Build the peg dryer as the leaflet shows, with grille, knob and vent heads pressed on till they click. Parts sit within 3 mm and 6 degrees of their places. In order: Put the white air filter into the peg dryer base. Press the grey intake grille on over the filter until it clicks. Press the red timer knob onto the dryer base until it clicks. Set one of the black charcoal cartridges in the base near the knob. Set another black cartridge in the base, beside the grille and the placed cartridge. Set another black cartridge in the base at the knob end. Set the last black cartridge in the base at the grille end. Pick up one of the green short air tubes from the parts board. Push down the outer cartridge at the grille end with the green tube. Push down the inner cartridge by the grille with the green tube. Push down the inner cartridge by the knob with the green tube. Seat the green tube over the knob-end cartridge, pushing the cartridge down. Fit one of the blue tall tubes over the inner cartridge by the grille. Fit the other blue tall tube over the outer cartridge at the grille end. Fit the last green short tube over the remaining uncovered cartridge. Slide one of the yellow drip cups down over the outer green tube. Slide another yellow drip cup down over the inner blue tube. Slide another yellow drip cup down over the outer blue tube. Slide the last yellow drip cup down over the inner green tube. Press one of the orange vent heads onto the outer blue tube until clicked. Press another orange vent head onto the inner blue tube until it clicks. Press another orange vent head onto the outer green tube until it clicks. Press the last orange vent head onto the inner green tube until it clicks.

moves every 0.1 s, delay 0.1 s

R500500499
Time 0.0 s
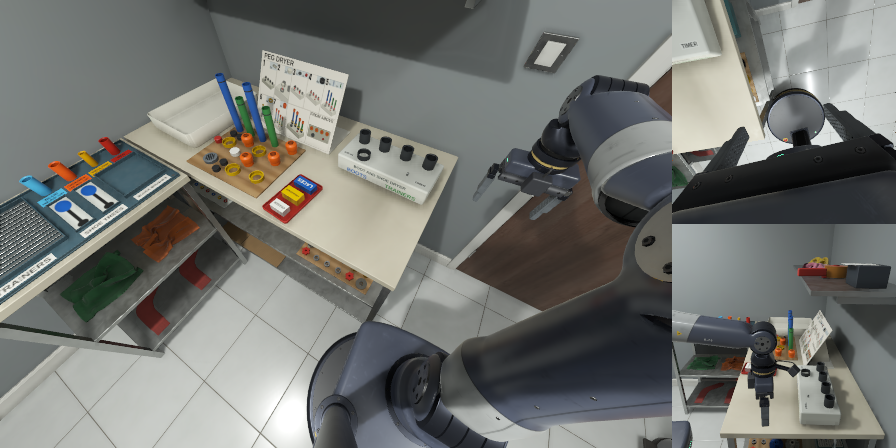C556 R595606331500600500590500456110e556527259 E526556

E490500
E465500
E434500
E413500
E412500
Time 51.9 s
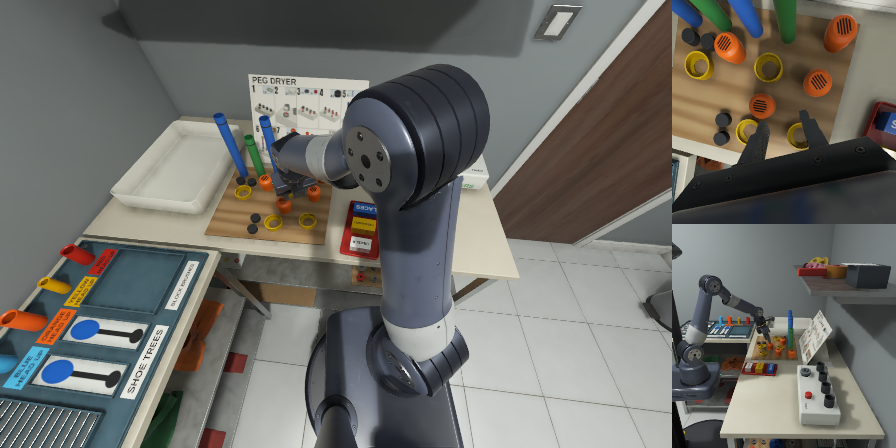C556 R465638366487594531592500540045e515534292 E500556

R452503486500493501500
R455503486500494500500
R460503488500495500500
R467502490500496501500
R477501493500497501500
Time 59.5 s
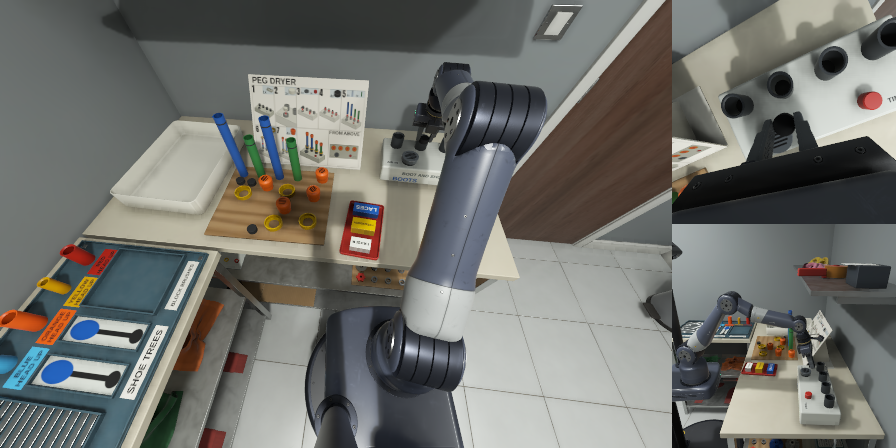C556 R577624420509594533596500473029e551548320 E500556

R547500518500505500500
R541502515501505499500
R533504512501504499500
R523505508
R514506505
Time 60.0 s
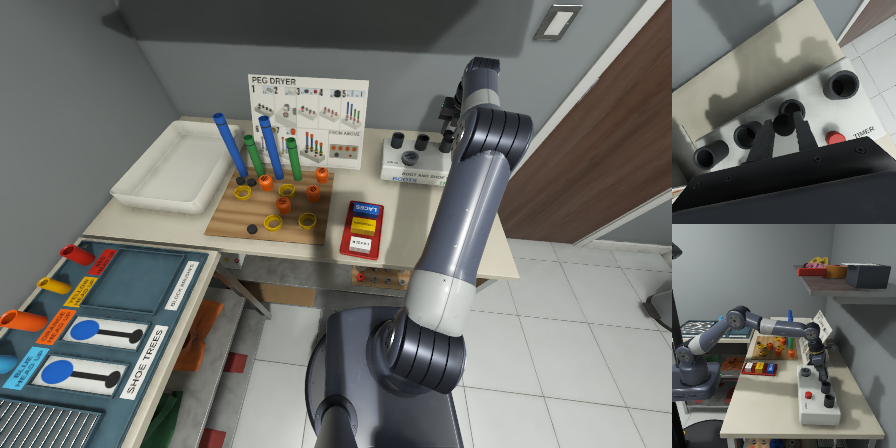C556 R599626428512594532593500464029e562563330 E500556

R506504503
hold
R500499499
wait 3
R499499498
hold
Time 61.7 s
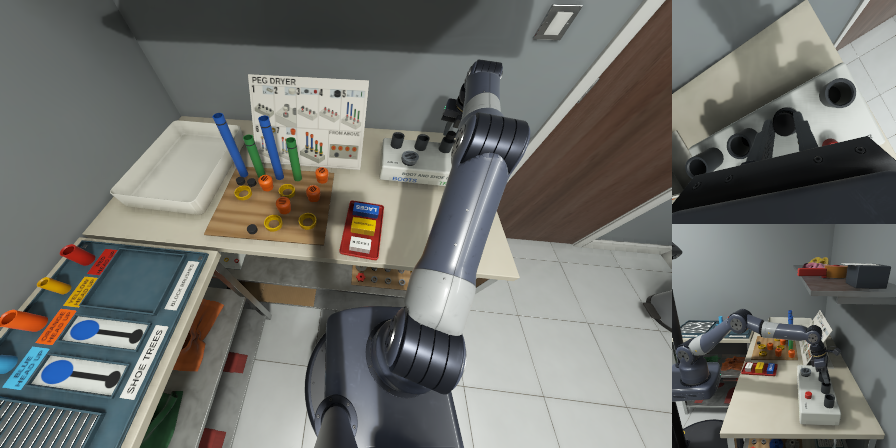C556 R602628430513594532593500464029e564566332 E500556

R501507499
R500505498
R500504498
R500503499
hold
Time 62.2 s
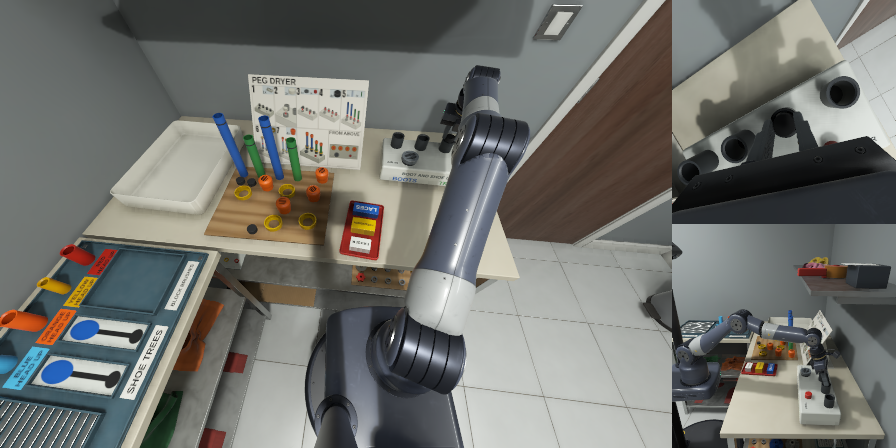C556 R602631429513594532593500464029e564566332 E500556

hold
R500500499500500500516
hold
R500500499
hold
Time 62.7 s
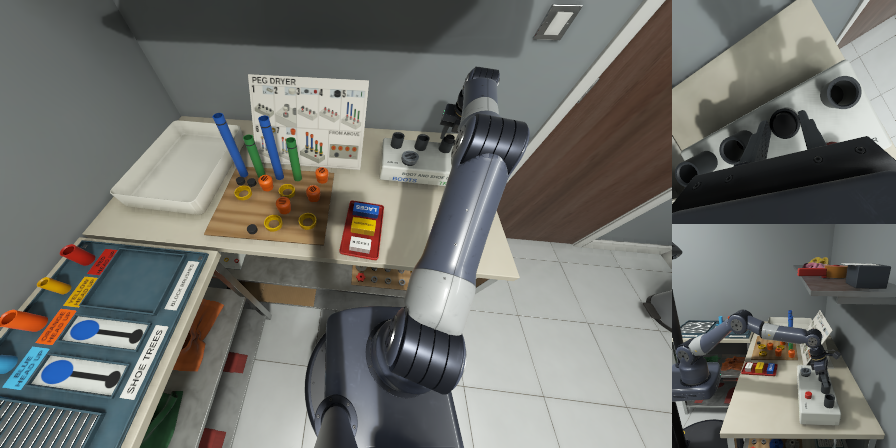C556 R602632429513594532593500464045e564567332 E500556

hold
hold
R497491497
R492485494
R482487490500499500500
R473494486500498500500
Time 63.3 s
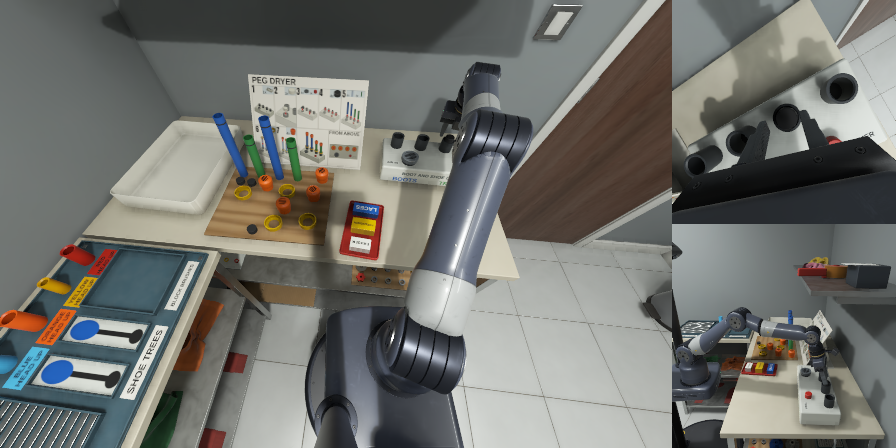C556 R600628428513594532593500464045e563564331 E500556

R464497481500496500500
R458499478500494500500
R453500477500492501500
R452501476500491501500
R451501475500489500500
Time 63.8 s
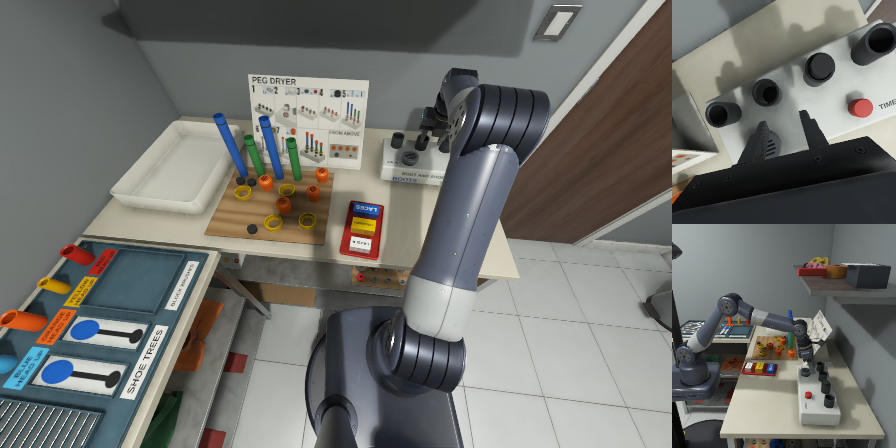C556 R575628416508594534597500476045e551547318 E500556

R451502475499488500500
R451503475499488500500
R451503476500487500500
R451502476500487501500
R451503475500486501500
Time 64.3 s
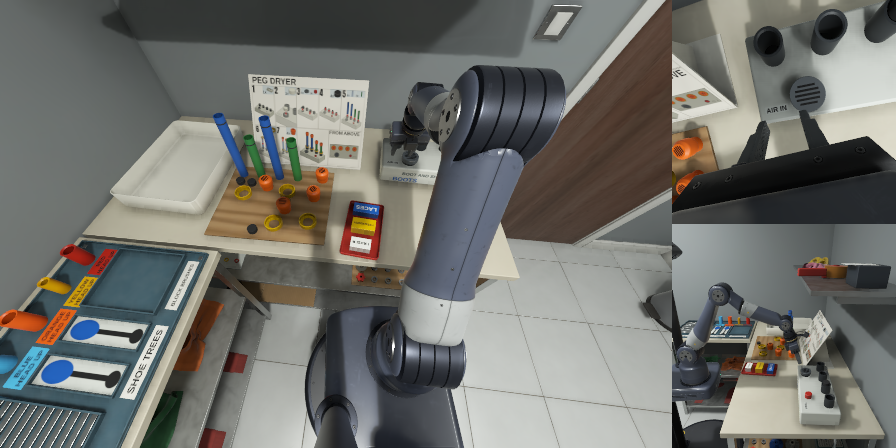C556 R548629403500594534600500500045e541538308 E500556

R451503475500485500500
R452503476500485500500
R450504475499485501500
R451504475499485501500
R451504476500485500500
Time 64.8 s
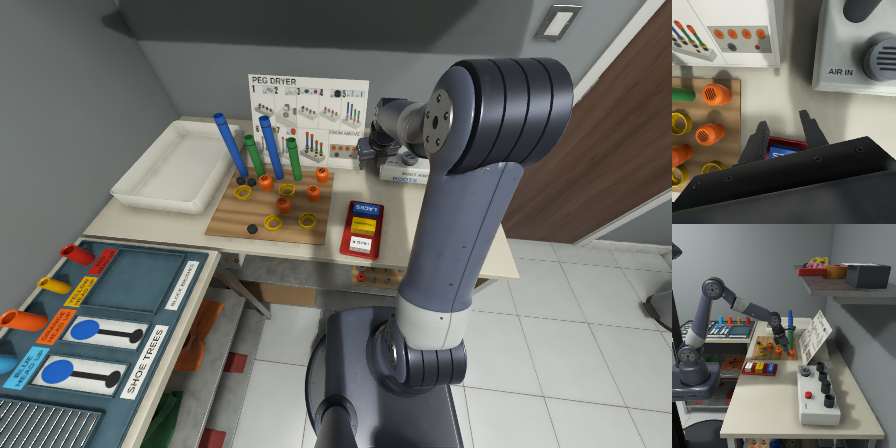C556 R524632391492594533597500525045e535534300 E500556

R451504476500485500500
R452504476500485501500
R452504475500485501500
R452504475500485501500
R452504476500485501500
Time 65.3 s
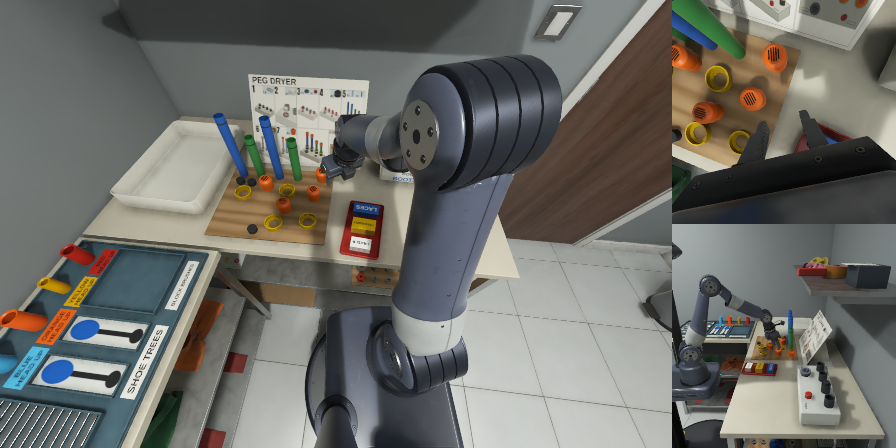C556 R497634378483594530586499551045e528532295 E500556

R453504475499486500500
R453504475499486500500
R453504476500487501500
R453505476500488501500
R453505476500488500500
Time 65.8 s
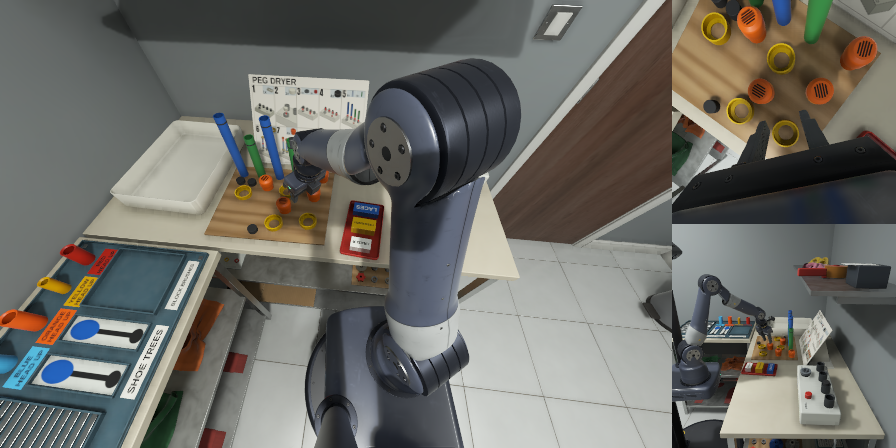C556 R470637365476594524570500572045e520532292 E500556

R452505475500488500500
R453504475500490501500
R456504477500491501500
R462503480500493501500
R469503484500495501500
